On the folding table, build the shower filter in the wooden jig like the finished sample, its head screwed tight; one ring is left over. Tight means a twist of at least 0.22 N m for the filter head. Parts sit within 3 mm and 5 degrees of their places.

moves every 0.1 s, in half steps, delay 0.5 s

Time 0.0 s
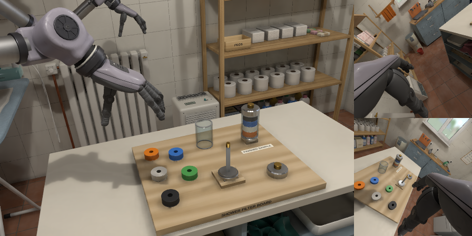C528 R469576396500600500596500529096t515488623i526605624m505606625r484606622l460602603e378523341 L439576615500600500404500472096t515512623i526395624m505394625r484394622l460398603e351565577

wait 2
Rr501490501l500498501
Rr504458494l505476507
Rr505436467l511447495
Rr504447447l512439468
Rr501475456l508459453
Rr500495477l502487464
Rr500499493l499501484
Rr500500495l500501494
Rr500501496l500500496 B504499500
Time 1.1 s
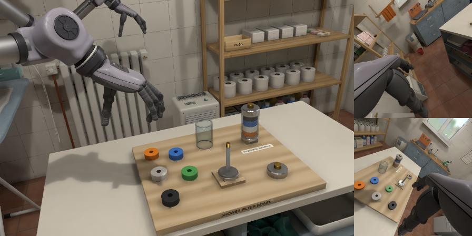C528 R469576396500600500596500529096t515488623i526605624m505606625r487565615l466577610e378523341 L439576615500600500404500472096t515512623i526395624m505394625r484394622l460398603e351565577

B514496500
B528491500
B541486500
B551483500
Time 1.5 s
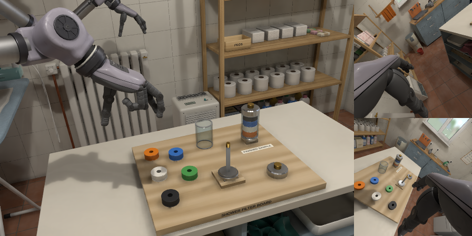C528 R469576396500600500596500529096t515488623i526605624m505606625r489539571l473537565e378523341 L439576615500600500404500472096t515512623i526395624m505394625r484394622l460398603e351565577

B558482500
B560481500
B558481500
B554482500
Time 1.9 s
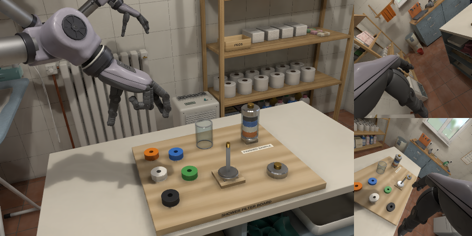C528 R472576396500600500596500529096t515488623i526605624m505606625r489540566l473537560e384523341 L442576615500600500404500472096t515512623i526395624m505394625r484394622l460398603e357565577

B546485500
B534489500
B520494500
hold
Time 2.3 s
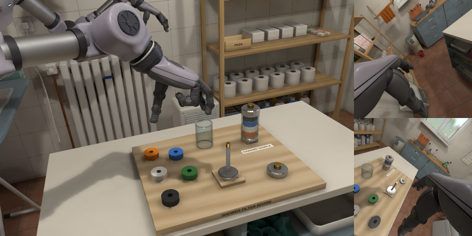C528 R499575396500600500596500529096t515488623i526605624m505606625r489540566l473537560e408523341 L469575615500600500404500472096t515512623i526395624m505394625r484394622l460398603e381565577

hold
hold
hold
hold
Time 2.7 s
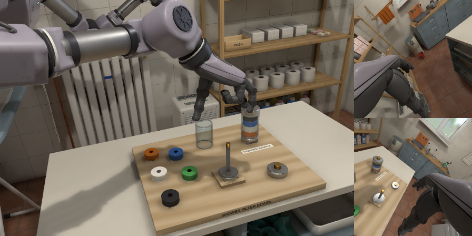C528 R520575395500600500596500529096t515488623i526605624m505606625r489540566l473537560e429523340 L490576614500600500404500472096t515512623i526395624m505394625r484394622l460398603e402565576

R487510513500494500500t500501500i500499500m500499500
R473524529500486500500t500504501i500496501m500496500
R457540548500476500500t500507501i499493501m500492500
R443550563500468500500t500509501i499491501m500490500
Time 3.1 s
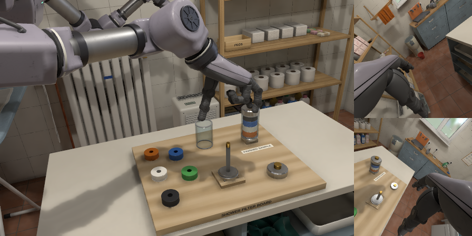C528 R521576395500600500596500529096t515488623i526605624m505606625r489540566l473537560e430523340 L491576614500600500404500472096t515512623i526395624m505394625r484394622l460398603e404565576

R434558573500464500500t500511501i499490500m500489500
R432558573500464500500t500511500i499490500m500489500
R432558575500462500500t500511500i499490500m500489500
R432560573500462500500t500504500i500499500m500498500
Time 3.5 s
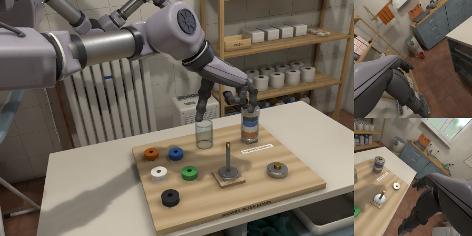C528 R520577397500600500595500532096t515489623i526604625m505606625r489540566l473537560e429526341 L491576614500600500404500472096t515512623i526395624m505394625r484394622l460398603e404565576

R435560571500464502500t501518499i499491500m500491499r500500498l500501498
R434560573500464502500t500502500i500499500m500498500r500500499l500501500
R434558573500464500500t500502500i500497500m500496500
R432560573500462500500i500500499r500500501l500500501
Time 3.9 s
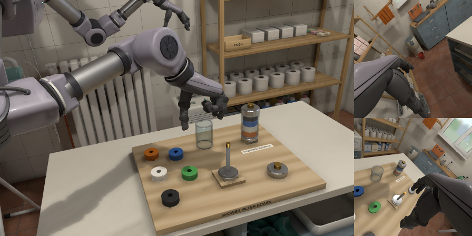C528 R506589412500600500584500555076t515501625i525592626m505592625r489540566l473537560e419552352 L491576614500600500404500472096t515512623i526395624m505394625r484394622l460398603e404565576

R435560571500464502500i500499500
R434562573500462502500i500499500
R435560571500464500500
R438560566500466500500
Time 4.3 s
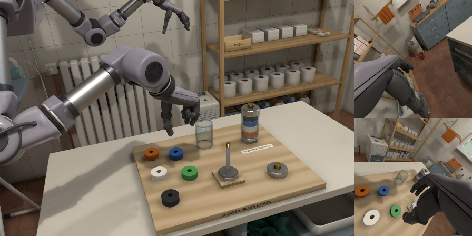C528 R492602427500600500566500575053t516515624i524583626m505583625r489540565l473538559e407574374 L491576614500600500404500471096t515512623i526395624m505394625r484394622l460398603e404565576

R452548551500472500500
R467536536500480500500
R484520517500490500500
hold
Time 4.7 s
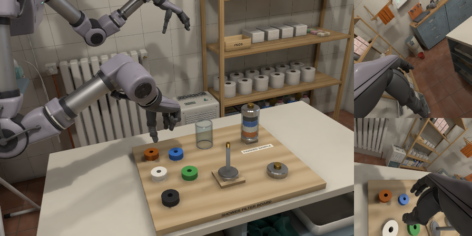C528 R478614442500600500544500590058t515511625i524584626m505583625r489540566l473538560e394584402 L491576614500600500404500471096t515512623i526395624m505394625r484394622l460398603e404565576

hold
hold
R503516497
R503536495t500501500i500499500m500498500
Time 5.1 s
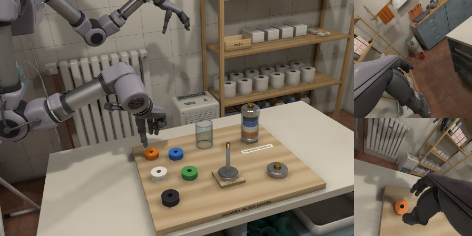C528 R468625454500600500525500597058t515511625i524583626m505583625r489540566l473538560e385585421 L491576614500600500404500472096t515512623i526395624m505394625r484394622l460398603e404565576

R502548492t500504500i500495500m500495500
R501548494
R500538498t500504500i500495500m500495500
R500526500t500504500i500495500m500495500
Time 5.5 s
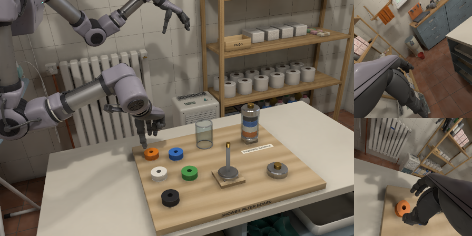C528 R467626454500600500524500597058t515511625i524583626m505583625r489540566l473538560e385585422 L491576614500600500404500472096t515512623i526395624m505394625r484394622l460398603e404565576

R500514500t500504500i499495500m500495500
Rt500504500i500500499m500495500
Rt500499500i500502500m500495500
Rt500504499i500497499m500499499
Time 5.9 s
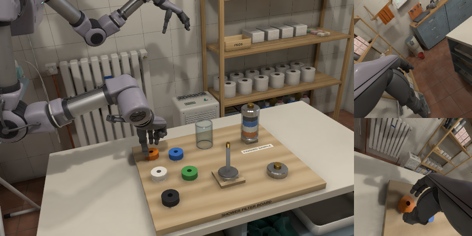C528 R468633453500600500524500597053t515512625i524581626m505580625r489540566l473538560e386585419 L491576614500600500404500472096t515512623i526395624m505394625r484394622l460398603e404565576

Rt500511498i499493499m500496498r500500498l500500498
Rt501519497i499489499m500494498r500500497
R502498500t501518497m500493498l500500497
R507482497500504500500i499491499m500492498r500500497
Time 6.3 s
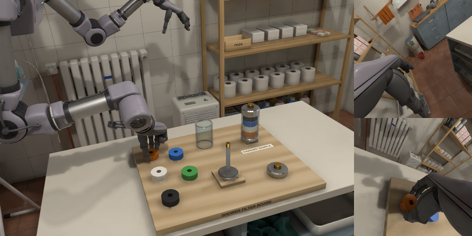C528 R468638453500600500524500597044t515516625i523575626m505574625r489540566l473538560e386585419 L491576614500600500404500472096t515512623i526395624m505394625r484394622l460398603e404565576

R518464492500510500500i499490498m500491498r500500497l500500498
R540448478500518500500l500500498
R563438465500528500500m500492498r500500497l500500498
R579436456500532500500
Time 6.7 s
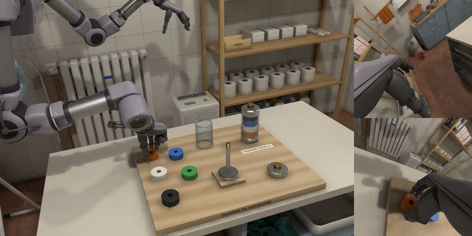C528 R468638453500600500524500597041t515518624i523574625m505574625r489540564l473538558e386585419 L491576614500600500404500472096t515512623i526395624m505394625r484394622l460398603e404565576

R584438455500534500500t502518497r500501497l500501498
R586444456500534500500
R588446454500534500500
R589450452500532500500r500501498l500501498
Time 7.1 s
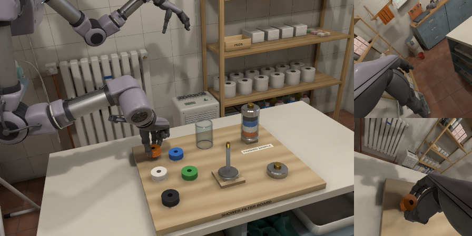C528 R470633452500600500528500596041t515518624i523574625m505573625r489540561l473538556e388585416 L491576614500600500404500472096t515512623i526395624m505394625r484394622l460398603e404565576

R589452452500532500500
R589456450500534498500
R591460449498534498500
R589470452498532500500
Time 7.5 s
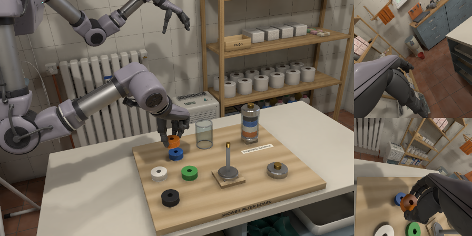C528 R488619442500600500552500585041t515518624i523574625m505573625r488541558l473539553e401585404 L491576614500600500404500472096t515512623i526395624m505394625r484394622l460398603e404565576

R581482459500528500500
R556500470500520498500
R529516482498512498500
R510516494498506500500
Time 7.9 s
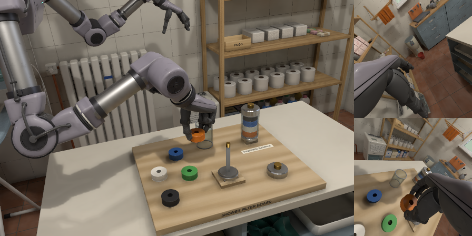C528 R507609432499600500571500570041t515518624i523574625m505573625r488542556l472540551e417582393 L491576614500600500404500472096t515512623i526395624m505394625r484394622l460398603e404565576

hold
hold
hold
hold
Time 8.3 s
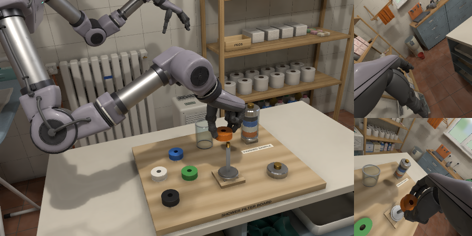C528 R524605423500600501584500555041t515518624i523574625m505573625r488542556l472540551e429579391 L492576614500600500404500472096t515512623i526395624m505394625r484394622l460398603e404565576

hold
R502502500
R505504497
R507506497
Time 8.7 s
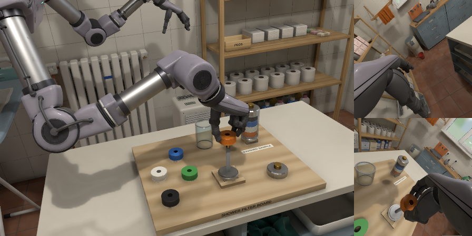C528 R525607422500600500585500552041t515518624i523574625m505573625r488542556l472540551e429579392 L491576614500600500404500472096t515512623i526395624m505394625r484394622l460398603e404565576

R505508497
R500510500
R500510500
R500508500
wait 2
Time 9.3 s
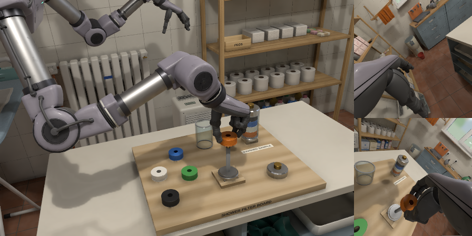C528 R526607422500600500585500553041t515518624i523574625m505573625r488542556l472540551e429579392 L491576614500600500404500472096t515512623i526395624m505394625r484394622l460398603e404565576

hold
R500516500
R500536500
R500558500
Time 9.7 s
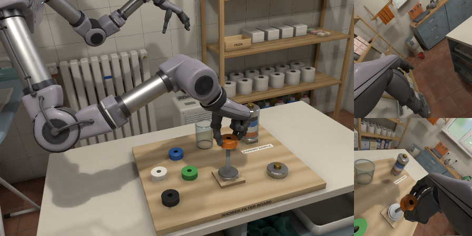C528 R526609422500600500585500553041t515518624i523574625m505573625r488542556l472540551e429579393 L491576614500600500404500472096t515512623i526395624m505394625r484394622l460398603e404565576

R500568500
R500572502
R500566502500500498500
R500548500
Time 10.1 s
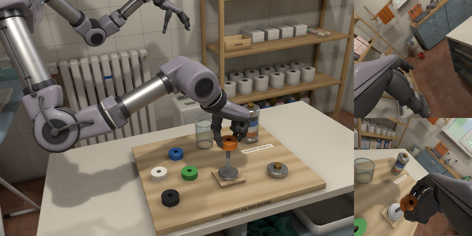C528 R526612421500600500585501553041t515518624i523574625m505573625r488542556l472540551e429579393 L491576614500600500404500472096t515512623i526395624m505394625r484394622l460398603e404565576

R500528498t502513498i499493499m500494499r500501500
R500514500t501504500i500498500m500498500
Rt500499500i500501500m500501500r500499500
R500502500r500499500
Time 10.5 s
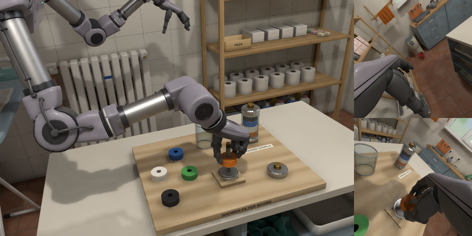C528 R526624422499600500585501553041t515518624i523574625m505573625r488542556l472540551e427581397 L491576614500600500404500472096t515512623i526395624m505394625r484394622l460398603e404565576

Ri500501500m500501500
Rt500499500i500501500m500501500
Rt500497500i500503500m500503500
Rt500494500i501507500m500507500r500499503l500499502
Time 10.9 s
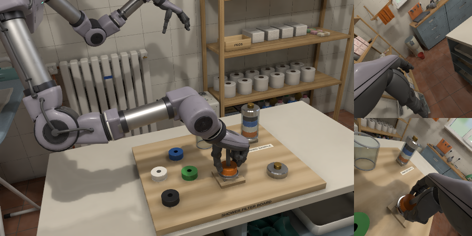C528 R526631422500600500585500553041t516517625i523574625m505573625r488542556l472540551e426582398 L491576614500600500404500472096t515512623i526395624m505394625r484394622l460398603e404565576

Rt500494500i501507500m500508500r500499505l500499504
R500492500t500496500r500499508l501498505
R500474500t500499500r500499506l500499505
R500450500r500500505l500499504
R498426502l500500503
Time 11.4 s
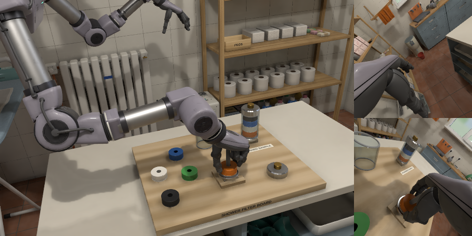C528 R526632421500600500585500553047t515514625i523577625m505576625r488541556l472540551e426582399 L491576614500600500404500472096t515512623i526395624m505394625r484394622l460398603e404565576

R489410502
R479400501r500500501
R463410502
R445428506
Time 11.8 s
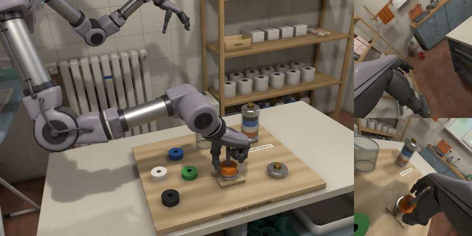C528 R526628422500600500585500553058t515510625i524583625m505583625r489540564l473538557e426582398 L491576614500600500404500472096t515512623i526395624m505394625r484394622l460398603e404565576

R426456510
R413488511
R405516512
R405538512
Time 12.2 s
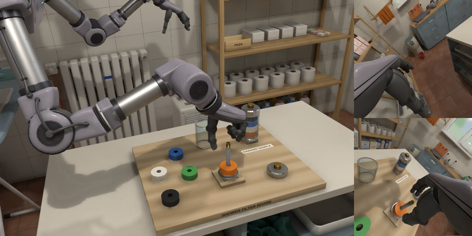C528 R523609422501600500585499552058t515510625i524583625m505583625r489540566l473538559e426580393 L491576614500600500404500472096t515512623i526395624m505394625r484394622l460398603e404565576

R411552511
R416560510
R418566510
R426568510
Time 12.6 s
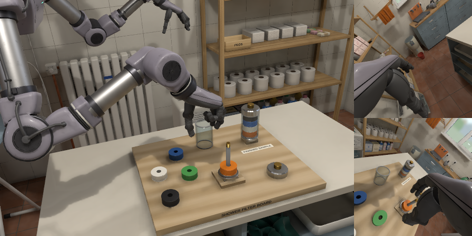C528 R507602424501600500585499552058t515510625i524583625m505583625r489540566l473538559e416579386 L491576614500600500404500472096t515512623i526395624m505394625r484394622l460398603e404565576

R441562507
R456552504
R473534502
hold
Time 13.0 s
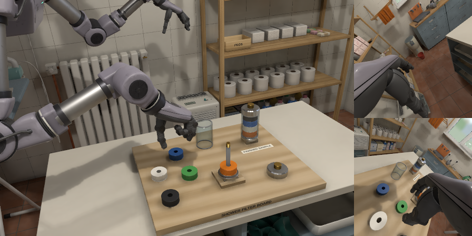C528 R488613426500600500585500552058t515510625i524583625m505583625r489540566l473538559e395581388 L491576614500600500404500472096t515512623i526395624m505394625r484394622l460398603e404565576

R498504500
hold
hold
R500516500
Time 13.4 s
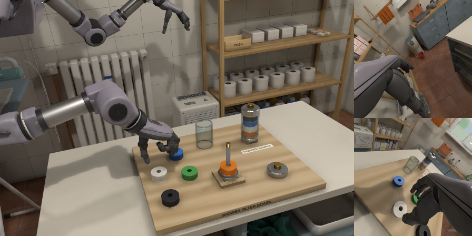C528 R477624427500600500585500553058t515510625i524583625m505583625r489540566l473538559e379579396 L491576614500600500404500472096t515512623i526395624m505394625r484394622l460398603e404565576

R502534500t500501500i500498500m500498500
R500546500t500505500i500495500m500495500
R500546500
R500540500i500495500m500495500
R502528500t500504500i500495500m500495500
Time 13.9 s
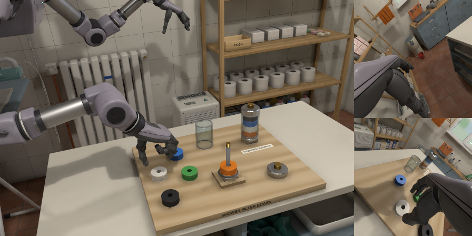C528 R476626427500600500585500553058t515510625i524583625m505583625r489540566l473538559e377579396 L491576614500600500404500472096t515512623i526395624m505394625r484394622l460398603e404565576

R500514500t500504500i500495500m500495500
Rt500504500i500495500m500495500
Rt500499500i500499500m500495500
Rm500495500
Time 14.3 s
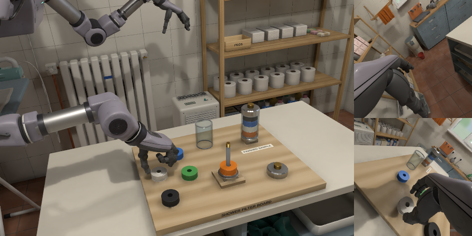C528 R476634427500600500585500553051t515513625i523579625m505580625r489540566l473538559e377580398 L491576614500600500404500472096t515512623i526395624m505394625r484394622l460398603e404565576

Rt500505499i500497499m500499499
Rt501514498i500494499m500497499r500500498l500500498
R502498500t501520497i499492499m500495498r500500497
R510484500t501519497i499491499m500493498l500500497
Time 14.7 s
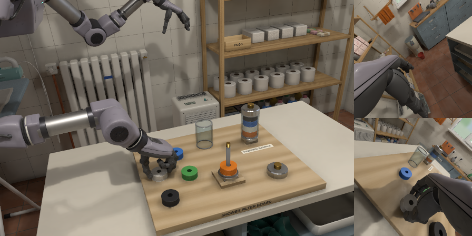C528 R476638427500600500585500553044t515516625i523575625m505574625r489540566l473538559e377580399 L491576614500600500404500472096t515512623i526395624m505394625r484394622l460398603e404565576

R523466497i499489498m500491497r500500497
R546444494r500500497l500500498
R565432492t502515497i499491498m500493498l500500498
R582426492t502513498i499492499m500494499r500500497l500500498
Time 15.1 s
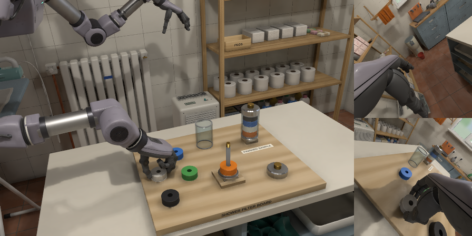C528 R476638427500600500585500553042t515516624i523574625m505572625r489540566l473538559e377580399 L491576614500600500404500472096t515512623i526395624m505394625r484394622l460398603e404565576

R589424489l500500498
R590428490i499493499r500501497l500501498
R592430490l500501498
R594436490
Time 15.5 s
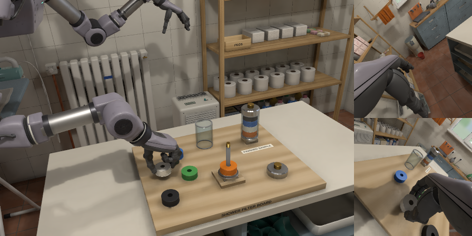C528 R481632427500600500585500553040t514518624i523574625m505572625r489540562l473538556e382581397 L491576614500600500404500472096t515512623i526395624m505394625r484394622l460398603e404565576

R597442489r500501498l500501498
R590458490
R580476491
R552504495t502515497i499491498r500501499l500501499
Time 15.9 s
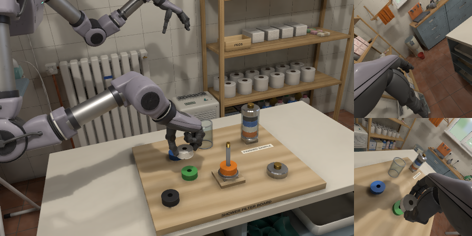C528 R499616425500600500585500553041t515517624i523574626m505572625r489540559l473538554e402582390 L491576614500600500404500472096t515512623i526395624m505394625r484394622l460398603e404565576

R530522496t502517497m500493498
R508522500t502519497i499490498m500492498
Rt502516497i499491498m500493497
R500502500
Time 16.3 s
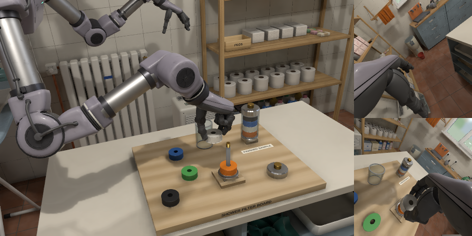C528 R519604423500600500585500553041t515517624i523574626m505572625r488542556l472539551e424579389 L491576614500600500404500472096t515512623i526395624m505394625r484394622l460398603e404565576

Rt502513498i499492499m500495498
hold
R500502498
R498504498
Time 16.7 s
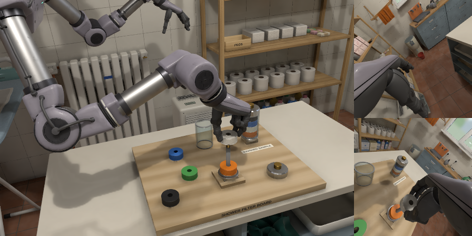C528 R526607422500600500585500553040t515518624i523574625m505572625r488543555l472540550e430579392 L491576614500600500404500472096t515512623i526395624m505394625r484394622l460398603e404565576

R498506498
R500508498
R500510500
R500510500
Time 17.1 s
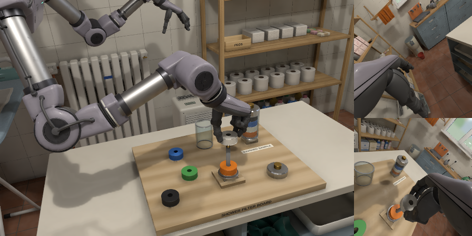C528 R526607422500600500585500553041t515517624i523574626m505572625r488543555l472540550e430579392 L491576614500600500404500472096t515512623i526395624m505394625r484394622l460398603e404565576

hold
R500502500
hold
hold
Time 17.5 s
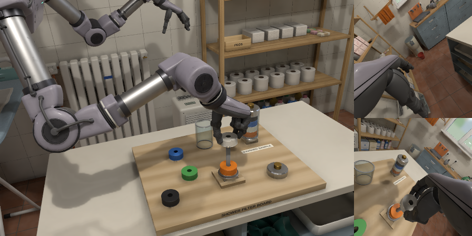C528 R526608421500600500585500553041t515517624i523574626m505572625r488543555l472540550e429579392 L491576614500600500404500472096t515512623i526395624m505394625r484394622l460398603e404565576

R500520500
R500544500
R498564500
R500572500
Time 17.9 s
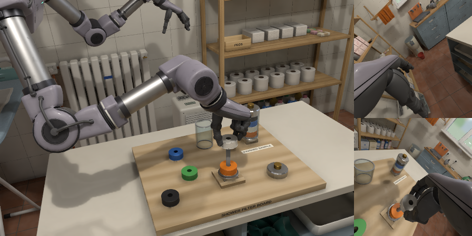C528 R526610422500600500585500553041t515517624i523574626m505572625r488543555l472540550e429579392 L491576614500600500404500472096t515512623i526395624m505394625r484394622l460398603e404565576

R500560500
R500536500t500511499i500494499m500496500
R500518500t500504500i500498500m500499500
R500508500t500499500i500501500m500500499
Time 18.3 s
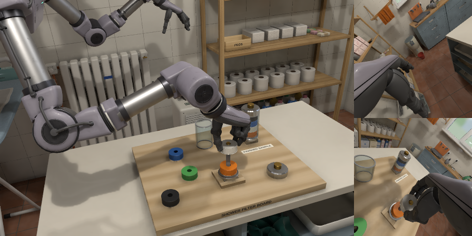C528 R526615421500600500585500553041t515517624i523574626m505572625r488543555l472540550e428580394 L491576614500600500404500472096t515512623i526395624m505394625r484394622l460398603e404565576

Rm500501499
Rt501499500i500501500
Ri500501500m500501500
Rt500497500i500503500m500503500
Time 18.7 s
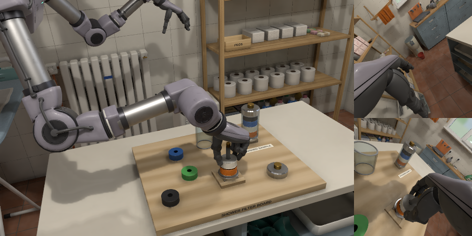C528 R526626421500600500585500553041t515517625i523574626m505572625r488543555l472540550e426581397 L491576614500600500404500472096t515512623i526395624m505394625r484394622l460398603e404565576

Rt500494500i501507500m500508501r500499503l500499503
Ri501508500m500509501r500499505l501498505
R500490500t500497500r500499505l501497506
R500474500i500502500m500503500r500499505l500498505
R495460505r500499505l500500504
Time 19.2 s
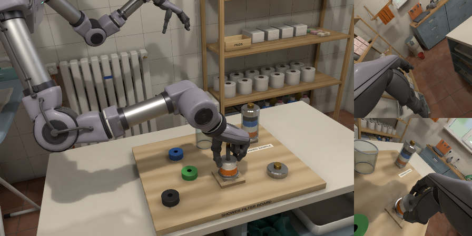C528 R526627421500600500585500553045t516515625i523576626m505574625r488543555l472540550e426581397 L491576614500600500404500472096t515512623i526395624m505394625r484394622l460398603e404565576

R483456513500496502500r500499505
R463464529500490502500l500500502
R442476547500486500500
R427494560500486500500
